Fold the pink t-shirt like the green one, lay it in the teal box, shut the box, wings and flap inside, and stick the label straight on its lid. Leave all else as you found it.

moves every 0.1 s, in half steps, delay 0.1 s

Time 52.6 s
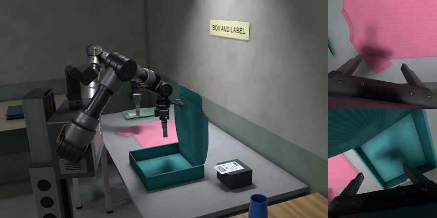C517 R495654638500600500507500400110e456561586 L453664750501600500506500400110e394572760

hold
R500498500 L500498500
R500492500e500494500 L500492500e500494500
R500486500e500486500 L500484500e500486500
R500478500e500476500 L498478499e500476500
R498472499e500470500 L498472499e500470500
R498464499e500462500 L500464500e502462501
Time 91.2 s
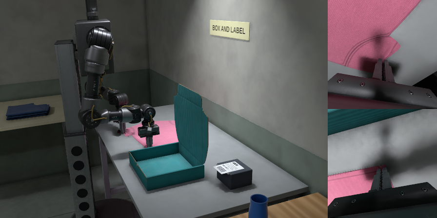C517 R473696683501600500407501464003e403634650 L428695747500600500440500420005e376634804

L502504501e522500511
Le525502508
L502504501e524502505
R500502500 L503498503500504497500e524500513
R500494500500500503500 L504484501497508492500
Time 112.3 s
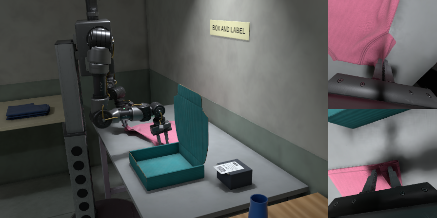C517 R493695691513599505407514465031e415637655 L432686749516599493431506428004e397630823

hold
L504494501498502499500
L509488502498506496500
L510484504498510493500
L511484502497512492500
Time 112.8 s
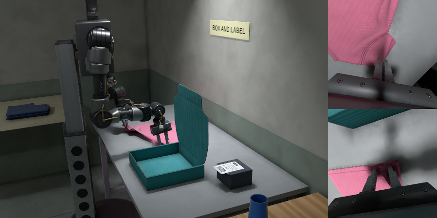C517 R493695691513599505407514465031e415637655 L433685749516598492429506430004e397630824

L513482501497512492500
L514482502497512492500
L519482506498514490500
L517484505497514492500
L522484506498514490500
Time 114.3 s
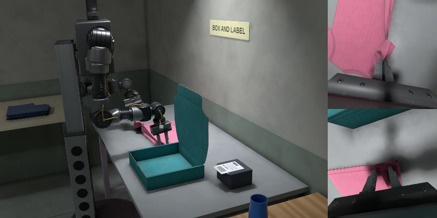C517 R493695691513599505407514465031e415637655 L452673755526594478408516464004e365632785

L539504513503520505500e556514482
L540508511505520510500e562514496
L539512513505518510500e561512497
L536514513505518510500
L533516511505518510500
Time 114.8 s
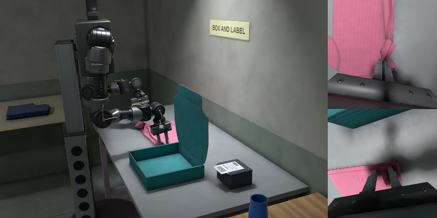C517 R493695691513599505407514465031e415637655 L462675759517596477403513480004e378635779

L530518511505518510500
L530518511503516508500
L526518510506516508500
L526520510508514507500
L522524508508514507500
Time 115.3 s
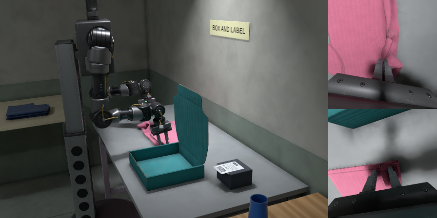C517 R493695691513599505407514465031e415637655 L469679761507598480400506495004e391637778

L520526507508512507500
L519526506508512507500
L517528507508512507500
L516528506506510505500
L514528505507510504500
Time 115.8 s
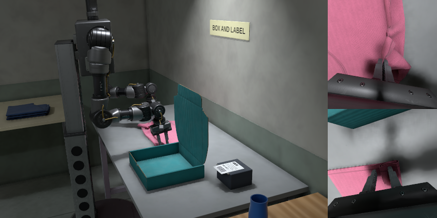C517 R493695691513599505407514465031e415637655 L475686763499599486400500506004e399637780

L513526503507510504500
L512524505506510505500
L507516504
hold
hold
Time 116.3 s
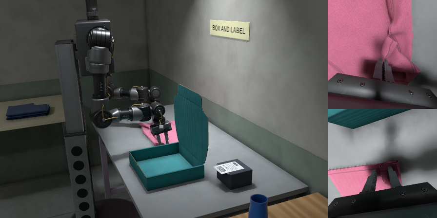C517 R493695691513599505407514465031e415637655 L478692764494599491401496513004e405636780

hold
hold
hold
L503498503
L505494507
L505492510501502498500
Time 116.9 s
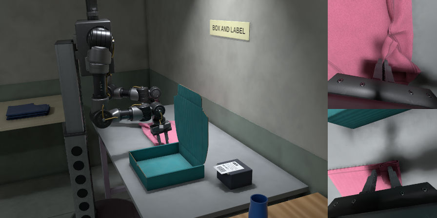C517 R493695691513599505407514465031e415637655 L478692764494599491401495513004e405636780

L505492512
L507494514501500498500
L508496512
L509498511500500497500
L509500511501500496500
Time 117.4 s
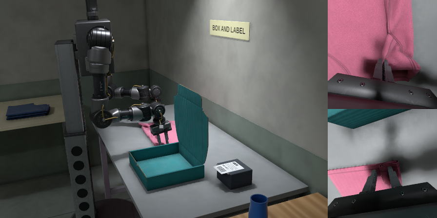C517 R493695691513599505407514465031e415637655 L479690768496600492401497514004e405636782

L509504511
L509506511503500497500
L511506509
L509506508503502497500
hold
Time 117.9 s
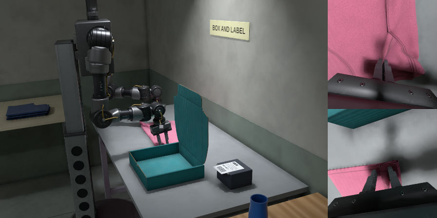C517 R493695691513599505407514465031e415637655 L482691770498600493401499513004e406636782

L502502501
L500500500498500499500
hold
L500500500500500500500
L497496497500498500500
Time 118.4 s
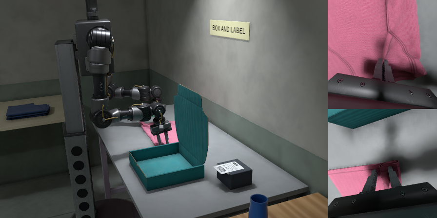C517 R493695691513599505407514465031e415637655 L482692770499600493401500514004e406636781

L490488494498496499500
L482480490495492496500
L476476487495490496500
L473476485494490498500
L473476485494490498500
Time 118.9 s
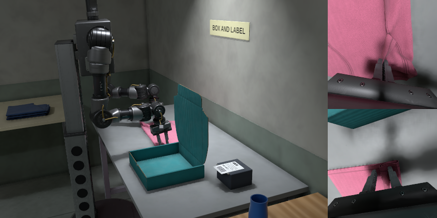C517 R493695691513599505407514465031e415637655 L478688768502600491400503508004e402637782

L472478483493490496500
L469478484494490495500
L466480484492488493500
L463480484492484493500
L462482483491482492500e446496495
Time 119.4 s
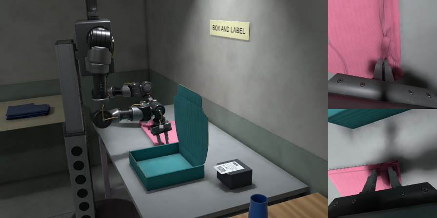C517 R493695691513599505407514465031e415637655 L472682765507599486400507499004e392637782

L459482483489482491500e440494493
L456482480489482491500e434492485
L455484479491482489500
L455488479491480489500
L455492482491480489500
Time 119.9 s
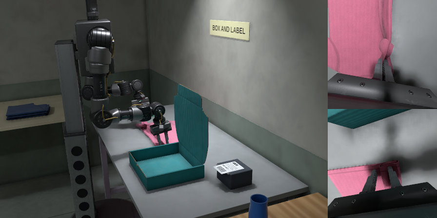C517 R493695691513599505407514465031e415637655 L460678760518596479403515481004e377635779

L456498483494478495500
L459502483497476500500
L459508486500474503500
L459510486499476502500
L459514483497476503500
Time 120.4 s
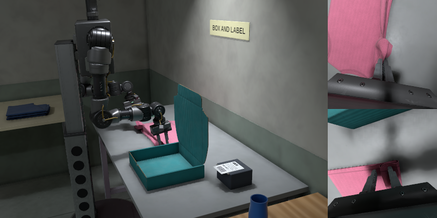C517 R493695691513599505407514465031e415637655 L449678756525595481409516462004e363632782

L462514477496474505500
L466516481500474506500e586506639
L469516484500476506500e621506629
L471520493502478510500e635502597
L471518491501480514500e619502549
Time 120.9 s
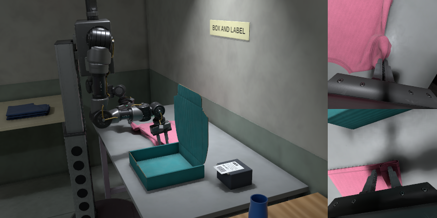C517 R492695691513599505407514465031e415637655 L441682752526595485418514445004e376632810

L474520490504482517500e594498526
L475520489505484515500e556500506
L479522490505484515500e523504489
L480522493504484514500e501508477
L481524494502484513500e490510472
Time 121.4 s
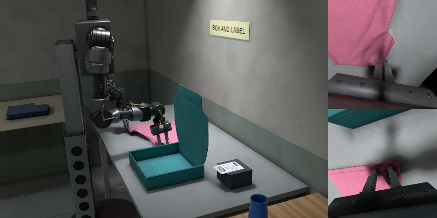C517 R493695691513599505407514465031e415637655 L434687750517598491426506433004e395632816

L484522494502484513500e480508472
L488522495504486511500e477506472
L490522496504486511500e474504472
L491518498503490508500e479504479
Le488502489
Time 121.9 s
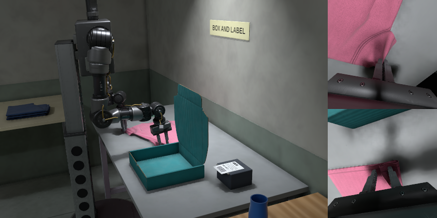C517 R493695691513599505407514465031e415637655 L430694748506600496436501423004e390634809

hold
L500500500
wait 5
L500500500500498500500
hold
hold
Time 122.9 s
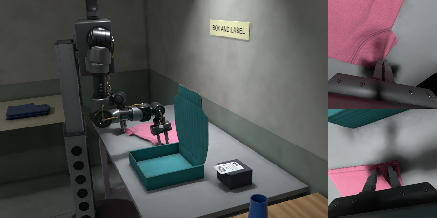C517 R493695691513599505407514465031e415637655 L430694748506600496437501422004e388634808

hold
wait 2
Le508502494
Le514504491
L502496501498502499500
L505492504498506496500
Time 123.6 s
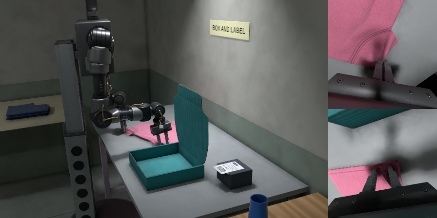C517 R493695691513599505407514465031e415637655 L430694748506600496437500422004e389635807

L508486507498508493500
L509484508499510492500
L511482509498510490500
L512482508497512492500
L512480508497512492500
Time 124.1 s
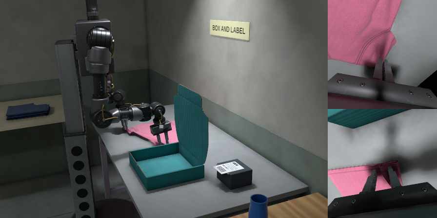C517 R493695691513599505407514465031e415637655 L432690750512599494431504427004e393634812

L513482509496512489500
L516482512496512489500
L515482510496514489500
L519480509498514487500
L521482510496514486500e409494479
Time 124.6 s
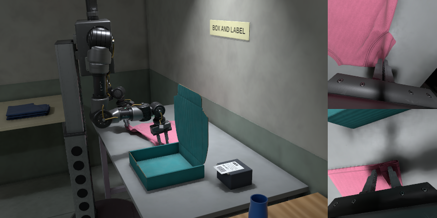C517 R493695691513599505407514465031e415637655 L435686752520597489424508436004e387632815

L522482514496514489500e381492454
L518482516498516490500e373488429
L524480515499518492500e400488410
L527482515500520494500e416488381
L530482518501520496500e440488359
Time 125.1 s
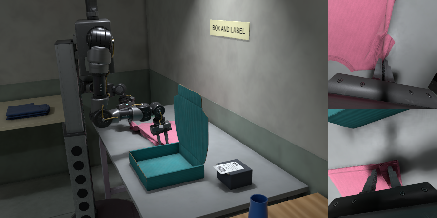C517 R492695691513599505407514465031e415637655 L441680755526595483416513447004e363630803

L528484519501520496500e470488352
L531486519501520496500e499488358
L531490519501520496500e524492385
L534492519503520497500e540502434
L535496517501520498500e548514476
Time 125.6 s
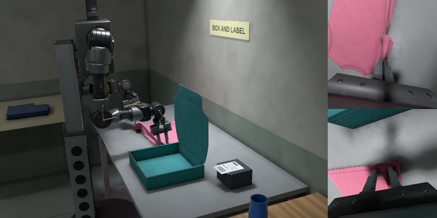C517 R493695691513599505407514465031e415637655 L449676759526594478409517462004e357627767

L535500517503520503500e555524516
L537504516502518507500e560528531
L538508517505518510500e559526539
L538510514505520510500e563522526
L538510514505520510500e561518521
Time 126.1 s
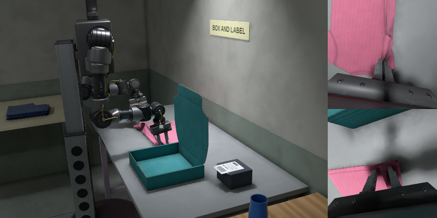C517 R493695691513599505407514465031e415637655 L458677764518596478403513478004e371632768

L536512513503518508500e559514514
L533514513503516508500e555510516
L532516512503516508500
L530516511506516508500
L529518509508514507500
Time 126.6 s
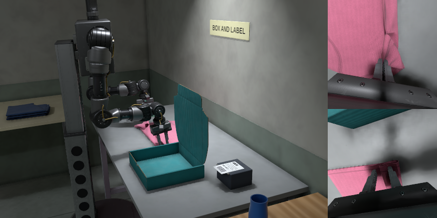C517 R493695691513599505407514465031e415637655 L466680767509597479401507492003e385636773

L526518510509512505500
L525520511509512505500
L523522510509512505500
L522524508507512504500
L520524507506512505500
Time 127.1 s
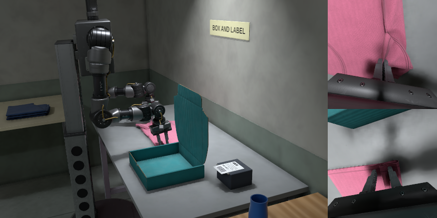C517 R493695691513599505407514465031e415637655 L473686769501599486400502504003e395637778

L517524507506510505500
L516522506507510504500
L514522505506510502500
L512516505503508503500
L506508502
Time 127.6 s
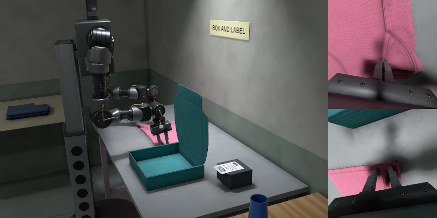C517 R493695691513599505407514465031e415637655 L477692771496600492401498513003e401637781

hold
hold
hold
hold
R502484501497500500500
R500468503493500502500
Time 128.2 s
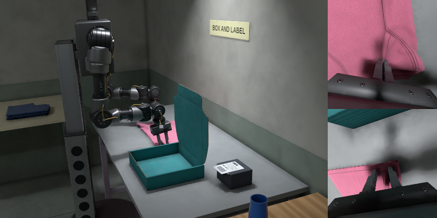C517 R492694691513599505407514465031e415637655 L478692771496600492401497514003e402637781

R502458504490500502500
R503458505490502502500e534500479
R509460508492502501500e538500490
R517464514492500501497e544500498
R528466522492500501500
